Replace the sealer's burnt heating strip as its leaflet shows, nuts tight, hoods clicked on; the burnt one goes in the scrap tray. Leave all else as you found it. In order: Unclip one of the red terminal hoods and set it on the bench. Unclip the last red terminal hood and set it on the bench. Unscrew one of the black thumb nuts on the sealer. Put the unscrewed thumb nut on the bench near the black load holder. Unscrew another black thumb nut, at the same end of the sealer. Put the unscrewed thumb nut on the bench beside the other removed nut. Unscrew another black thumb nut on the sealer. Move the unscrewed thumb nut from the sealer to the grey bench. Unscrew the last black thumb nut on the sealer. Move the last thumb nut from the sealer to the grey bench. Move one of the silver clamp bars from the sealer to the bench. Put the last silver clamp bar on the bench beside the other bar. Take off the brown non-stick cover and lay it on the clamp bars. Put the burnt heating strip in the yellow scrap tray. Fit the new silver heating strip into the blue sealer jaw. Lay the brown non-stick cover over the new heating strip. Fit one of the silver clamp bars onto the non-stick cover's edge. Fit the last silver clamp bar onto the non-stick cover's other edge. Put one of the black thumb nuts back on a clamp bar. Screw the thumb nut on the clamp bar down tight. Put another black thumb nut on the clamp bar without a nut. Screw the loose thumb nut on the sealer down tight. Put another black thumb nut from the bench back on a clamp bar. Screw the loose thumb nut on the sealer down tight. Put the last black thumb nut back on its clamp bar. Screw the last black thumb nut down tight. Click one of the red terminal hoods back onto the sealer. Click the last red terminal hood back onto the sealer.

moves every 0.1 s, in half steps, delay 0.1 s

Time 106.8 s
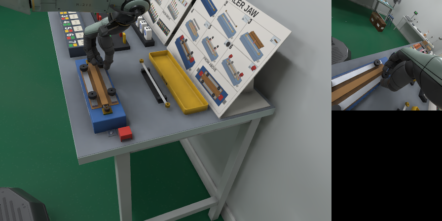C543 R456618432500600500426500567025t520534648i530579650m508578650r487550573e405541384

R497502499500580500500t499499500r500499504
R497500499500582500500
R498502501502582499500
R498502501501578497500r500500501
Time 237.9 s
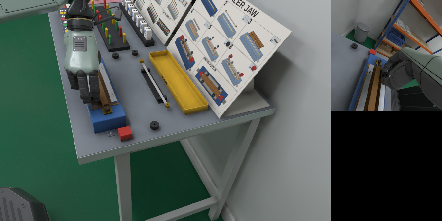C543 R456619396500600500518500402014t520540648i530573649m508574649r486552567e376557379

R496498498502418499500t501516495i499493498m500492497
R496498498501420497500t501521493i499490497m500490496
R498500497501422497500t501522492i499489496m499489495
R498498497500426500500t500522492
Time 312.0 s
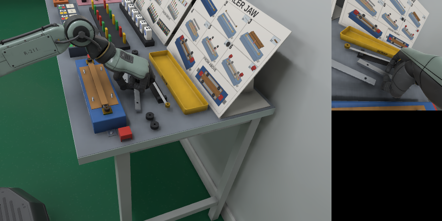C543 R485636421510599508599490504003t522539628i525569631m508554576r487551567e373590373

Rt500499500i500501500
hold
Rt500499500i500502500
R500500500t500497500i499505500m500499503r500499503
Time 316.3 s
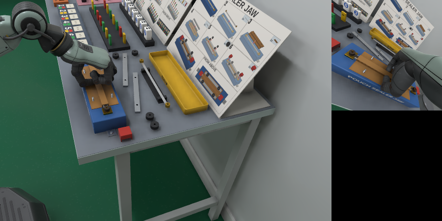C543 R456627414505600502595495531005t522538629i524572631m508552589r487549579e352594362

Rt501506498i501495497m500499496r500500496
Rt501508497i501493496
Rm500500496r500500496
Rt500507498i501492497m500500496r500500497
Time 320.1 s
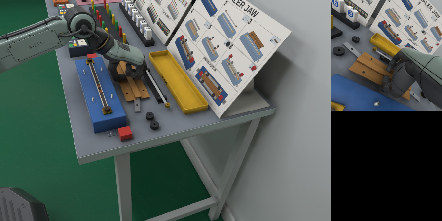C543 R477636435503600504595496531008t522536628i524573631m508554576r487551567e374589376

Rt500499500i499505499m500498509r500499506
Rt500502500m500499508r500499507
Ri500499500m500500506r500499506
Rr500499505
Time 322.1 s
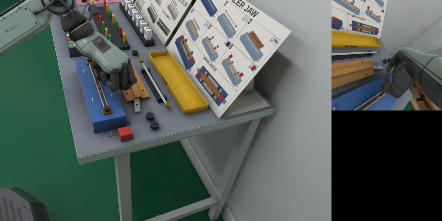C543 R471620401505600500585496448008t522536628i524575630m507552589r487548580e369591373

R485502426497556502500t500499500i500499500
R488508438497546502500t500501500i500501500m500500501
R492514455496534501500r500499501
R495512474496520501500
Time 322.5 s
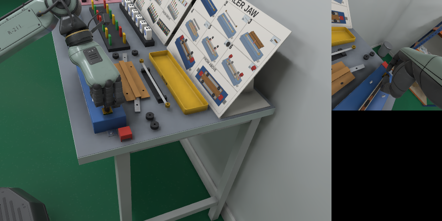C543 R468621387503600498560496420007t522537629i524574631m508552589r487549579e371591373

R497504492498506501500
hold
R500500500
R500502500
R500510500
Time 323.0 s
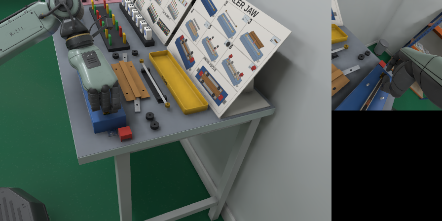C543 R467622385503600497556496417007t522538629i524575631m508552590r487548580e371591372

R500520500
R500520500
R500516500
hold
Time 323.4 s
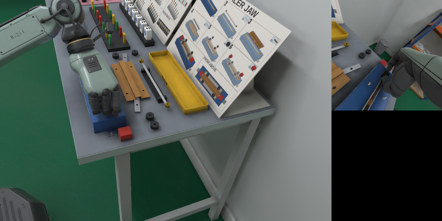C543 R467625385503600496556496417007t522538629i524575631m508552590r487548580e371591372

hold
Ri500498500
Rt500503501i500495500
hold
Ri501495500
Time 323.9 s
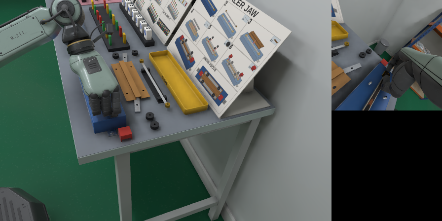C543 R467626385503600497556496417005t522539628i524573631m508552590r487548580e371591372

Rt500497501i500498500
Rt501505497i501493496m500500498r500500498
Rt502513494i503486492m500499496r500500496
Rt503520490i504481488
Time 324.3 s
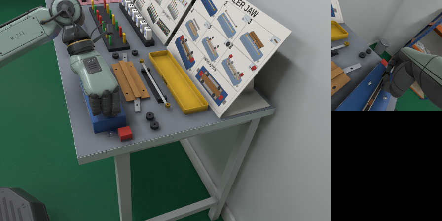C543 R467626385503600497556496417001t522541627i524569630m508552589r487548579e371591372

Ri504482489m500500496r500500496
Rt503520490i503480488m500500496r500500497
R500504500m500500496r500500497
Rm500500496r500500497
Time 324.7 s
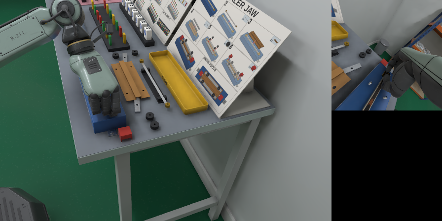C543 R467626385503600496556495417000t522541627i524569631m508552583r487548574e371591372

Rm500500496r500501497
hold
R500502500504500502500m500501497r500501497
R500500500508500505500
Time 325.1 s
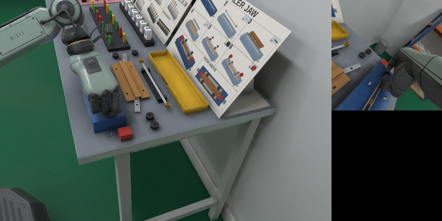C543 R467626385503600497556496417000t522541628i525569631m508552579r487549571e371591372

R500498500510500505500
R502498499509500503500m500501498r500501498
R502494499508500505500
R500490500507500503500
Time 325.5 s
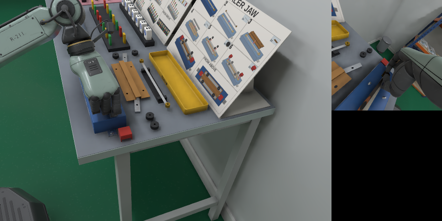C543 R467626385500600503556503417000t523542628i525569631m508553576r487550568e371591371

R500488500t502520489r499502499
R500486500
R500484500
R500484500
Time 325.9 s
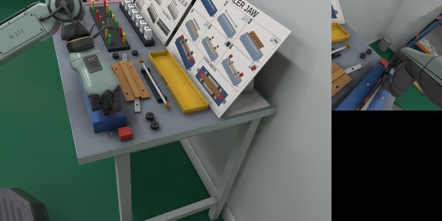C543 R467623385499600506556505418001t523541628i525569631m508554576r486552567e372591371

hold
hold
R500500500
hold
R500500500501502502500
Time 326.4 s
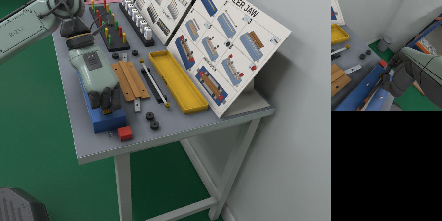C543 R467621385499600506556505418001t523541629i525569631m508554576r486552567e373590372

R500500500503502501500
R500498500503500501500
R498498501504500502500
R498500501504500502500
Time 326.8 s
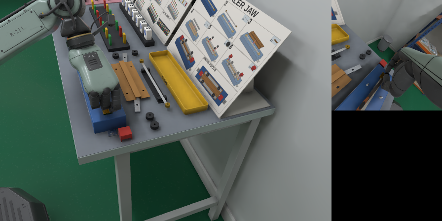C543 R467621385498600507556507417001t523541629i525569631m508554576r486552567e373590371

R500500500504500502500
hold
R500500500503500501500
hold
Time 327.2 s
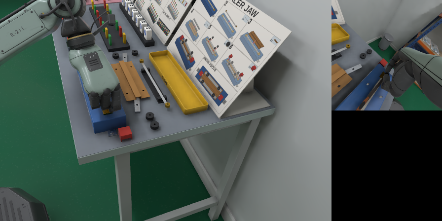C543 R467621385497599510556510417001t523541629i525569631m508554576r486552567e374590371

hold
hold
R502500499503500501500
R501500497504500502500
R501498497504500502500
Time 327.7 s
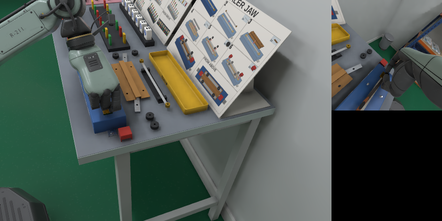C543 R467621385497599511556511418001t523541629i525569631m508554576r486552567e374590371

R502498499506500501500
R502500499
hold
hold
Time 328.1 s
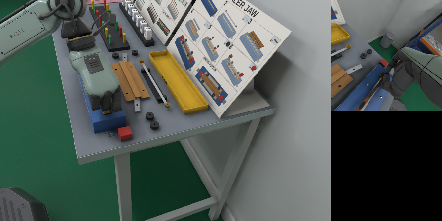C543 R467621385496599514555514418001t523541629i525569631m508554576r486552567e374590371

hold
R519492511504498495500
R544486524505496490500
R568490534506496484500
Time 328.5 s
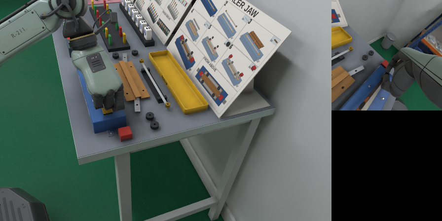C543 R471620387498599516557514419001t523541629i525569631m508554576r486552567e375590371

R583496544507496478500
R588498547508496476500
R589498549510496475500
R589500549510496475500
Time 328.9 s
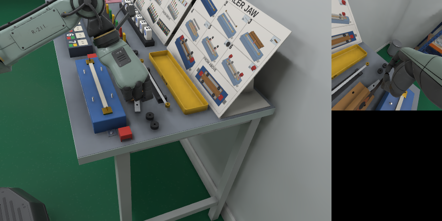C543 R490619396512597521561509421001t523541629i525569631m508554576r486552567e383587375

R588500547510498475500
R588500547510498475500
R588500547510498475500
R588506547510498475500
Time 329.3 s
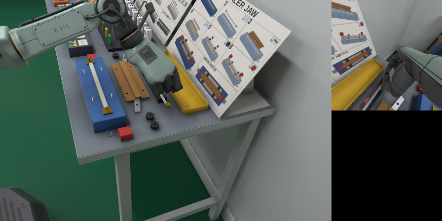C543 R511619407528592528564503423001t523541629i525569631m508554576r486552567e392582379

R582514545511498476500
R555532529508498483500
R525544512
R505530504502500496500
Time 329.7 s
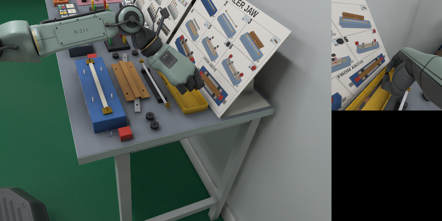C543 R526624416539586533565499424001t523541629i525569631m508554576r486552567e401576383

R498510501
hold
hold
R502512499497502499500
